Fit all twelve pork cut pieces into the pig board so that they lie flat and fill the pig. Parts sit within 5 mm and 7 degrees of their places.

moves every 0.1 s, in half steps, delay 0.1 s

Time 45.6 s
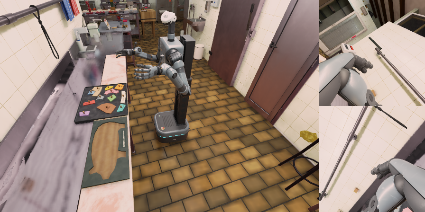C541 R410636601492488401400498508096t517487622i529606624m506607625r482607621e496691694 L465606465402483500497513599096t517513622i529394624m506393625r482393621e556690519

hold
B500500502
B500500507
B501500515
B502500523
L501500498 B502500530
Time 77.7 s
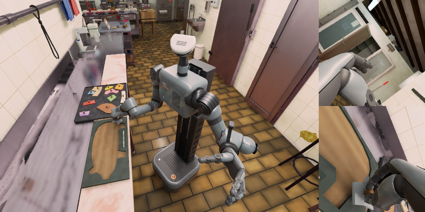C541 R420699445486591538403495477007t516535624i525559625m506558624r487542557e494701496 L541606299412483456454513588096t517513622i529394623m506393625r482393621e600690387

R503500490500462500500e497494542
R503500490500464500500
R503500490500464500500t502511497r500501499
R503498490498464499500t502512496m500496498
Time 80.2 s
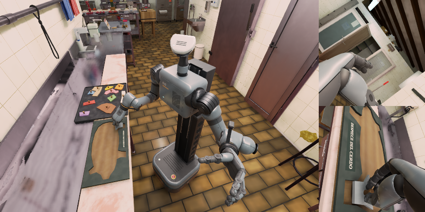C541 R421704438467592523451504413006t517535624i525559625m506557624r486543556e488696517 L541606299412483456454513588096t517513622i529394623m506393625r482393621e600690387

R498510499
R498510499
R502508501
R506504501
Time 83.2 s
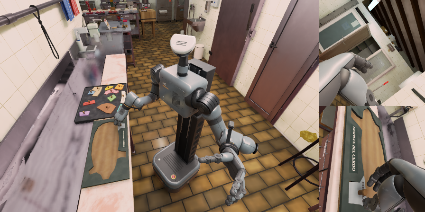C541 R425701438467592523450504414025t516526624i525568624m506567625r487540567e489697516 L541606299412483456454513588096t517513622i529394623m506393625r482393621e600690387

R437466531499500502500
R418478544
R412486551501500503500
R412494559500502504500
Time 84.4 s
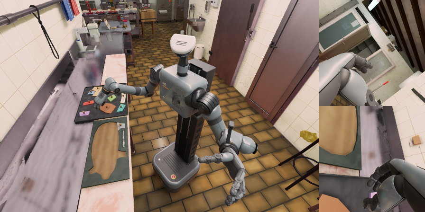C541 R379692474463590522449501414025t516526624i525568624m506567625r487540567e474691523 L541606299412483456454513588096t517513622i529394623m506393625r482393621e600690387

R437500584501502503500
R437500584500500504500e479484513
R441502586500500504500e480484512
R442500587
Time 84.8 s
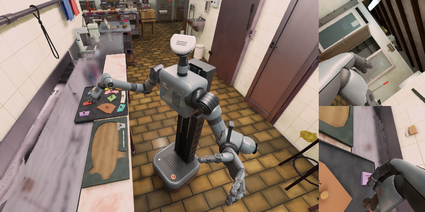C541 R365692491461590522449499414025t516526624i525568624m506567625r487540567e469687527 L541606299412483456454513588096t517513622i529394623m506393625r482393621e600690387

R442498587500502504500
R444500588
R445502591500502504500
R447500592500500504500
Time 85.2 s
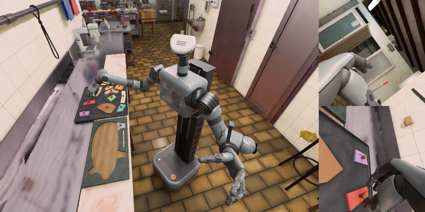C541 R353692510460589522448497415025t516526624i525568624m506567625r487540567e464682530 L541606299412483456454513588096t517513622i529394623m506393625r482393621e600690387

R448500590500500504500
R448500590500502504500
R448502590500502504500
R451506583500502504500
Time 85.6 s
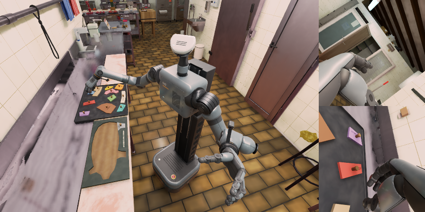C541 R341692530457588521448495415025t516526624i525568624m506567625r487540567e456674533 L541606299412483456454513588096t517513622i529394623m506393625r482393621e600690387

R457512572
R468520558501500503500
R477524542503500504500
R487526523
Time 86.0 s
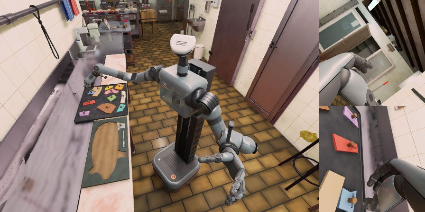C541 R332695545455587520448493415025t516526624i525568624m506567625r487540567e447665532 L541606299412483456454513588096t517513622i529394623m506393625r482393621e600690387

R495522509
R499514502
hold
hold
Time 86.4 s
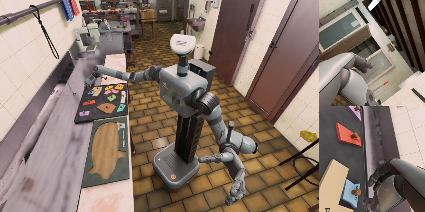C541 R330699548454586521447493415025t516526624i525568624m506567625r487540567e445663531 L541606299412483456454513588096t517513622i529394623m506393625r482393621e600690387

hold
R499510497
R500520496t501501500
R500530496i500499500m500499500
R501534498t500503500i500498500m500497500
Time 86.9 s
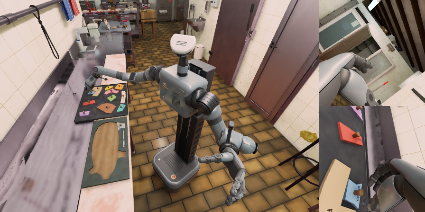C541 R330701548454586522447493415025t516526624i525568624m506567625r487540567e445664531 L541606299412483456454513588096t517513622i529394623m506393625r482393621e600690387

R501528498t500505500i500496500m500495500
R500518500i500496500m500495500
R500508500t500504500i500495500m500495500
Rt500504500i500495500m500495500
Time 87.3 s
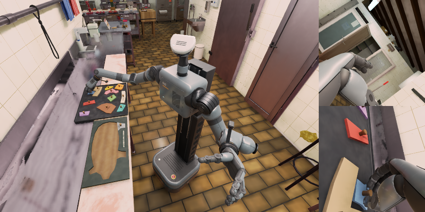C541 R330707548454586522447493415016t517531624i525564625m506563625r487540567e445665530 L541606299412483456454513588096t517513622i529394623m506393625r482393621e600690387

Rt500504500i500495500m500495500
Rt500504500i500495500m500495500
Rt500501500i500499500m500499500
Rt501506498i500498499m500498498r500500499
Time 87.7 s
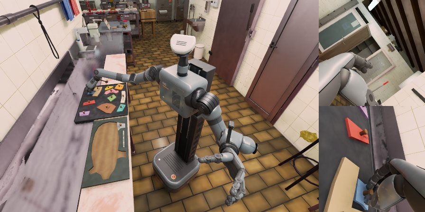C541 R330707548454586522447493415009t517533624i525560625m506558625r487540567e445665530 L541606299412483456454513588096t517513622i529394623m506393625r482393621e600690387

Rt501511496i500496498m500496497r500500497
Rt501512496i500495498m500495497
R500498500r500500497
R500486500i500494498m500495498r500500497
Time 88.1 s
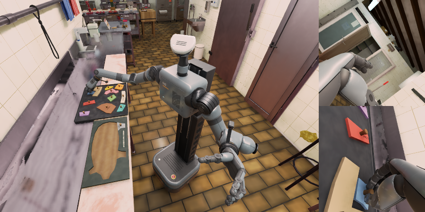C541 R330707548454586522447493415007t517535623i525559624m506558624r487541564e445665530 L541606299412483456454513588096t517513622i529394623m506393625r482393621e600690387

R500470500r500500497
R502452497r500500497
R508440490
R521442466r500501497
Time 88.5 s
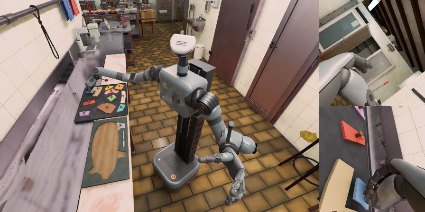C541 R330702547454586522447493415007t517535623i525559624m506557624r487541561e446664531 L541606299412483456454513588096t517513622i529394623m506393625r482393621e600690387

R539452439500498500500e540540506
R553470417500496500500
R558482409498496499500r500501498
R561494403498496499500
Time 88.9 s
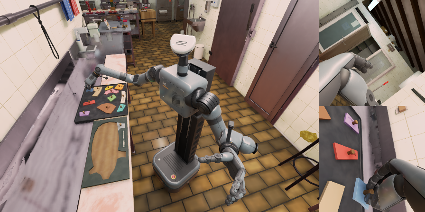C541 R337691536454586521448493415007t517535623i525559624m506557624r487542558e454671533 L541606299412483456454513588096t517513622i529394623m506393625r482393621e600689387

R561500403500494500500
R561502403
R561502403498496499500
R561502403498496499500
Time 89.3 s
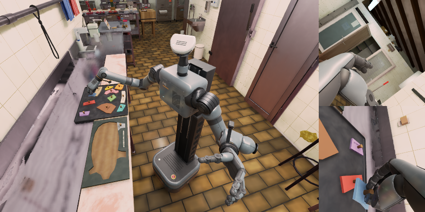C541 R350690516453586520451494413007t517535623i525559624m506557624r486542556e465681531 L541606299412483456454513588096t517513622i529394623m506393625r482393621e600689387

R561500403498494499500e532530479
R560500405e529528477
R560500405501496498500e526524478
R560500405501496498500
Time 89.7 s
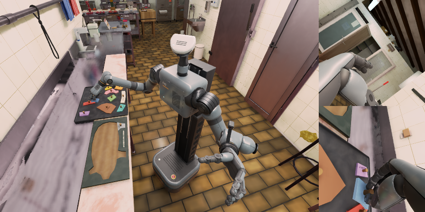C541 R363690495453586518454493412007t517535623i525559624m506557624r486542556e472687528 L541606299412483456454513588096t517513622i529394623m506393625r482393621e600690387

R560500405500496500500
R560500405500496500500
R559500407500494500500
R559500407
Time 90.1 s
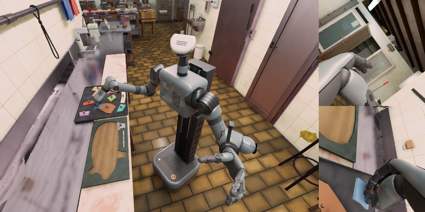C541 R376690475452586518456494410007t517535623i525559624m506557624r486542556e477691523 L541606299412483456454513588096t517513622i529394623m506393625r482393621e600690387

R559500407498496499500e508518465
R560498405498496499500e505518462
R560500405500496500500e501514462
R560500405500496500500
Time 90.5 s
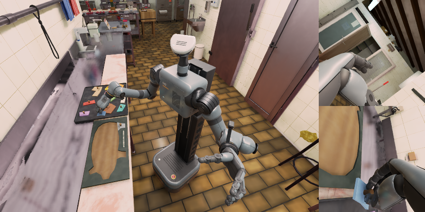C541 R389691455452586517459494409007t517535623i525559624m506557624r486542556e479695517 L541606299412483456454513588096t517513622i529394623m506393625r482393621e600690387

R559500407499494497500
R559500407
R559500407500496500500
R559500407500496500500
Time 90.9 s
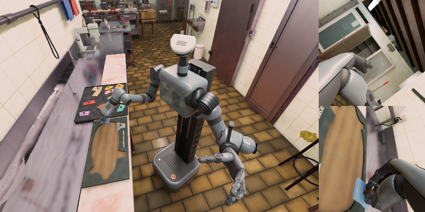C541 R402690434452586515461495408007t517535623i525559624m506557624r486542556e478697508 L541606299412483456454513588096t517513622i529394623m506393625r482393621e600690387

R560500405500494500500
R560500405
R559500407498496499500
R560500405498494499500e485496441
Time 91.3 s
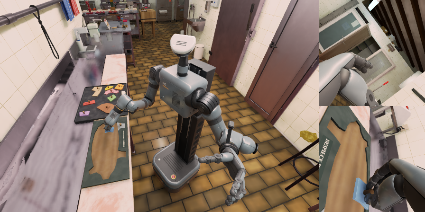C541 R415690414451586514464495407007t517535623i525559624m506557624r486542556e476698497 L541606299412483456454513588096t517513622i529394623m506393625r482393621e600690387

R560500405e467488447
R559504407500496500500e452480450
R560510410501496498500e449476451
R553520417501494498500e462478453
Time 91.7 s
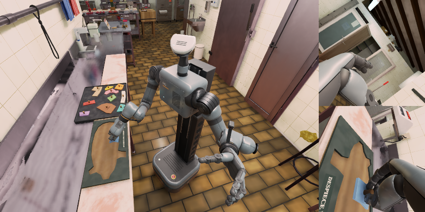C541 R428691393450586513467495406007t517535623i525559624m506557624r486542556e469696485 L541606298412483456454513588096t517513622i529394623m506393625r482393621e600690387

R544528429e476482461
R530538455e489492482
R516544479498498499500
R506540494
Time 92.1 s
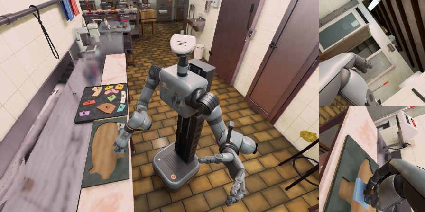C541 R437696379450586513469496405007t517535623i525559624m506557624r486542556e464692476 L541606298412483456454513588096t517513622i529394623m506393625r482393621e600690387

R500530500
R499516502
R500504500
hold
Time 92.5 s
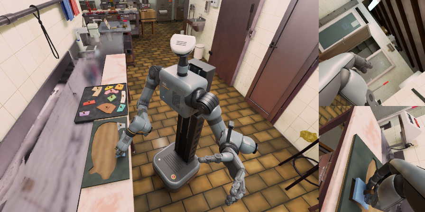C541 R438703378451586512470496405007t517535623i525559624m506557624r486542556e465693478 L541606299412483456454513588096t517513622i529394623m506393625r482393621e600690387

hold
hold
hold
R500502500504500497500
R498504499507498492500
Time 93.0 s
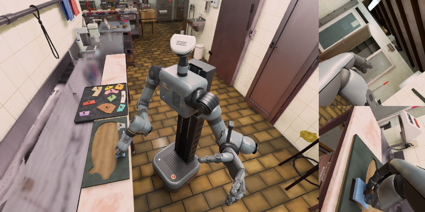C541 R438703378451586512470496405007t517535623i525559624m506557624r486542556e465693478 L541606299412483456454513588096t517513622i529394623m506393625r482393621e600690387

R498506499507498492500
R500508500
R499508502
R499508502
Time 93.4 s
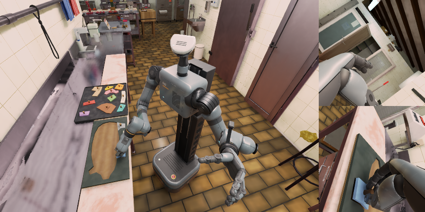C541 R438705378454588515470501404007t517535623i525559624m506557624r486542556e465693477 L541606298412483456454513588096t517513622i529394623m506393625r482393621e600690387

R500510500
R500510500
R500506500
hold
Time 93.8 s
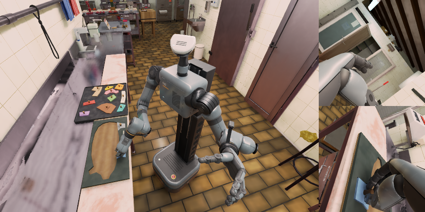C541 R437707378454588515470501405007t517535623i525559624m506557624r486542556e465693478 L541606298412483456454513588096t517513622i529394623m506393625r482393621e600690387

hold
R502502501t501508497i500495498m500497499
R502502501500502500500t500503500i500498500m500499500
R500500500t500499500i500501500m500501500
R501498498t500499500i500501500m500501500
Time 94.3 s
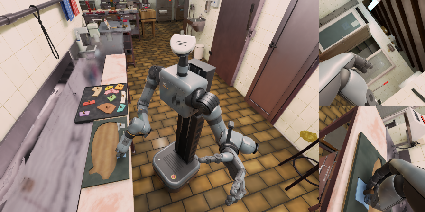C541 R438707378454587515470500405008t516534624i525559625m506558624r486542556e465693478 L541606299412483456454513588096t517513622i529394623m506393625r482393621e600690387

R500496500t500499500i500502500m500502500
R500496500t500498500i500503500m500503500
Rt500496500i500504500m500504500
Rt500497500
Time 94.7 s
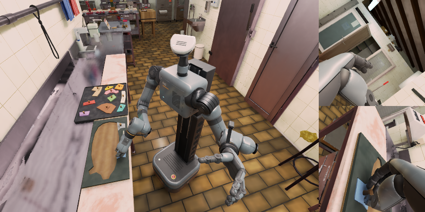C541 R438706378454588515469501405013t516532624i525562625m506561624r486542556e465693477 L541606298412483456454513588096t517513622i529394623m506393625r482393621e600690387

Rm500503500r500499505
Rt500499500r500498506
R500496500t500498500i500502500m500503500r500498507
R500486500t500497500i500503500m500504500r500499505
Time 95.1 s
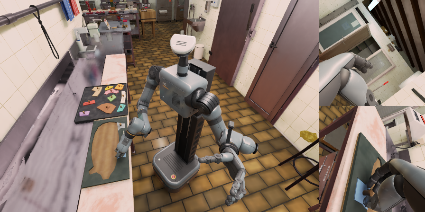C541 R438706378454588515469501405018t516529623i525565625m506564624r487541561e465693477 L541606298412483456454513588096t517513622i529394623m506393625r482393621e600690387

R499472502r500500504e482488492
R495454504e474484490
R487444511
R463450530500498500500r500500501
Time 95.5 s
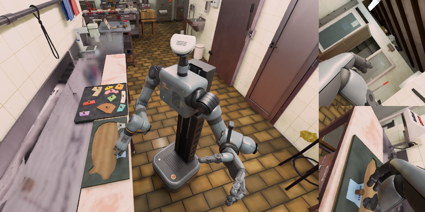C541 R437699378454587515470500405024t516527624i525567625m506568624r487540566e462691476 L541606298412483456454513588096t517513622i529394623m506393625r482393621e600690387

R439464548500496500500
R425480564498496499500
R421490572498496499500
R422496578497496501500
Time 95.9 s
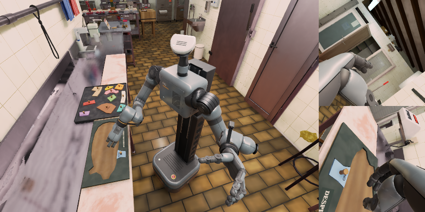C541 R424692389454588513472500404024t516527623i525568625m506568624r487540567e458690483 L541606298412483456454513588096t517513622i529394623m506393625r482393621e600690387

R425498582499496502500
R428500584500496500500
R432500586498496499500
R436502590
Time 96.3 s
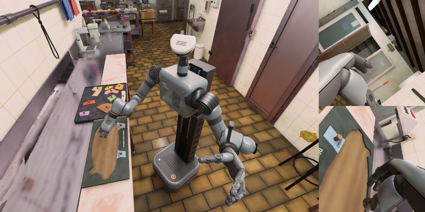C541 R408692406454588510475499403024t516527623i525568625m506568624r487540567e456689499 L541606298412483456454513588096t517513622i529394623m506393625r482393621e600690387

R439500592499498502500
R446500593499496502500
R451500596500496500500
R455500601500496500500
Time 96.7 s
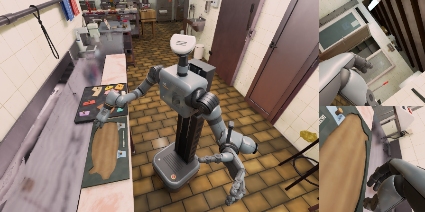C541 R395692426453588508478497402024t516527623i525568625m506568624r487540567e459686516 L541606299412483456454513588096t517513622i529394623m506393625r482393621e600690387

R457500602
R463502603498498499500
R469500604498496499500e541482557
R474500607
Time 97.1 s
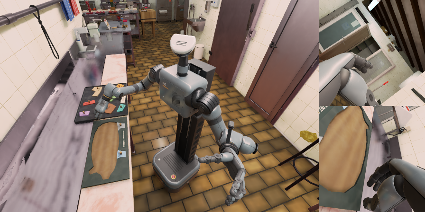C541 R387692448453588505480496402024t516527623i525568625m506568624r487540567e465682531 L541606299412483456454513588096t517513622i529394623m506393625r482393621e600690387

R481500608500496500500
R487502610
R492506608498496499500
R497510599
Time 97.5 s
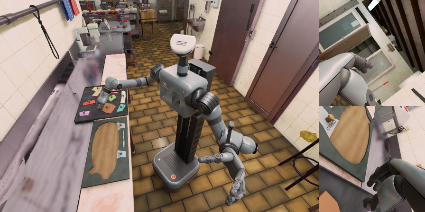C541 R383692472453588503483495402024t516527623i525568625m506568624r487540567e475677542 L541606299412483456454513588096t517513622i529394623m506393625r482393621e600690387

R501514588500498500500
R504520571500498500500
R504524550500498500500e530504503
R502524529
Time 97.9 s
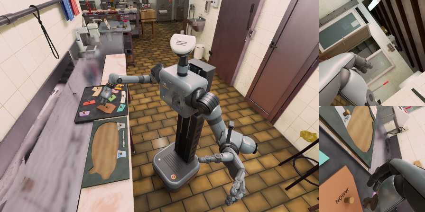C541 R384695489453588501486493401024t516527623i525568625m506568624r487540567e485675548 L541606299412483456454513588096t517513622i529394623m506393625r482393621e600690387

R502524513
R501514503
hold
hold
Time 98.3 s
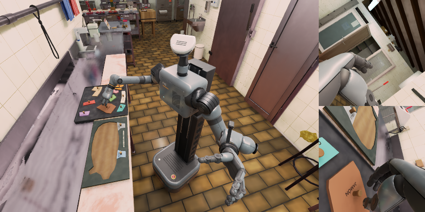C541 R384699492453588501486494401024t516527623i525568625m506568624r487540567e488676547 L541606299412483456454513588096t517513622i529394623m506393625r482393621e600689387

hold
R501510498
R499522497
R500530500i500499500m500499500
R500532500t500503500i500497500m500498500
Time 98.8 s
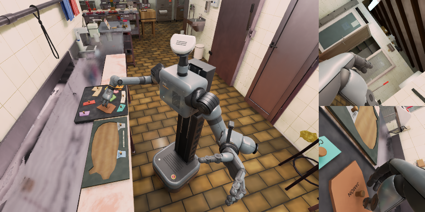C541 R384702492453588501486494401024t516527623i525568625m506568624r487540567e488676547 L541606299412483456454513588096t517513622i529394623m506393625r482393621e600689387

R500528500t500505500i500495500m500495500
R500518500i500495500
R500508500t500504500i500495500m500495500
Rt500504500i500495500m500495500
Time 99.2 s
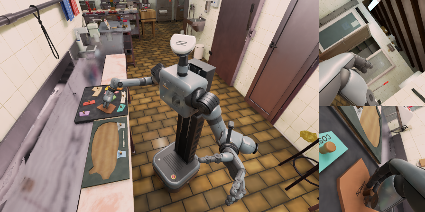C541 R384707492453588501486494401015t516531623i525562625m506563624r487540567e489677546 L541606299412483456454513588096t517513622i529394623m506393625r482393621e600689387

Rt500504500i500495500m500495500
Rt500502500i499495500m500495500
Rt501499500i500500499m500495500
Rt501504499i500498499m500499499
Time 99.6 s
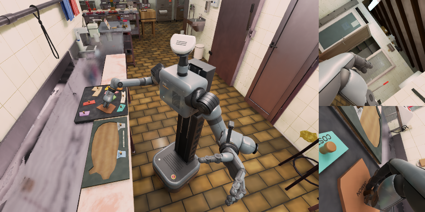C541 R384707492453588501486494401009t516533624i525558625m506558625r487540567e489678546 L541606299412483456454513588096t517513622i529394623m506393625r482393621e600689387

Rt501510497i500496498m500499498r500500498
Rt501511497m500499498r500500497
Rm500497499r500500497
Ri500495499r500500497
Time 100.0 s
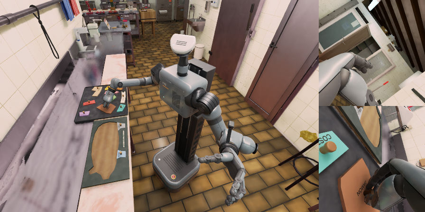C541 R384707492453588501486494401008t516534623i525559625m506558624r487540564e489678546 L541606299412483456454513588096t517513622i529394623m506393625r482393621e600689387

R500498500r500500497
R500486500m500496498r500500497
R500472500i500494498r500500497
R501454498t501509497r500500497
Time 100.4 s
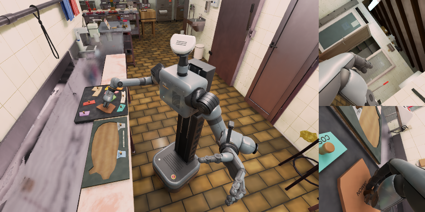C541 R384705492453588501486494401007t516534623i525558625m506558624r487540561e489677546 L541606299412483456454513588096t517513622i529394623m506393625r482393621e600690387

R503440495500498500500
R507436472500492500500t502511497r500501498
R511444444500484500500t502512497i500494498m500496498
R515460419500478500500r500501499
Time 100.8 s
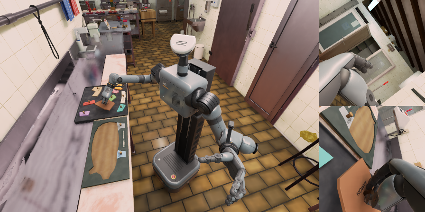C541 R385693487453588499490494401007t516534623i524558625m506557624r487541558e486675548 L541606299412483456454513588096t517513622i529394623m506393625r482393621e600689387

R521476404500474500500r500501499
R524488399500474500500r500501499
R527494398500474500500
R529498399500474500500
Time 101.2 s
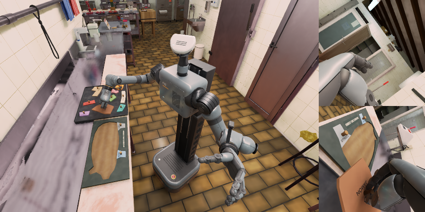C541 R389689467454588491508494400007t516535624i524558625m506557624r487542557e476673546 L541606299412483456454513588096t517513622i529394623m506393625r482393621e600690387

R531500400498472499500
R532504401498472499500e453508465
R533510404497474501500
R531518412499476502500
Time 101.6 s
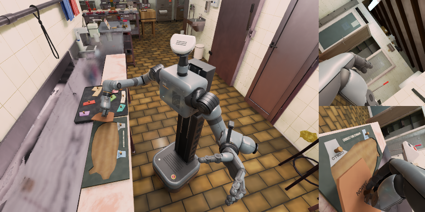C541 R396689445457588482528494404007t516535624i524558625m506557624r486542556e465673540 L541606299412483456454513588096t517513622i529394623m506393625r482393621e600689387

R528526426500478500500
R519538453498486499500
R509544480498494499500
R503538495
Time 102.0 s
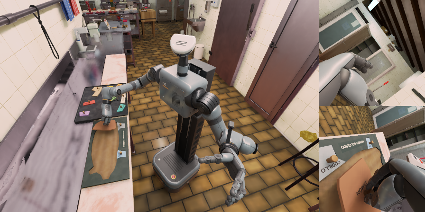C541 R401696431459588477540494409007t516535624i524558625m506557624r486542556e459675533 L541606298412483456454513588096t517513622i529394623m506393625r482393621e600689387

R502526501
R502512501
R500504500
R500500500
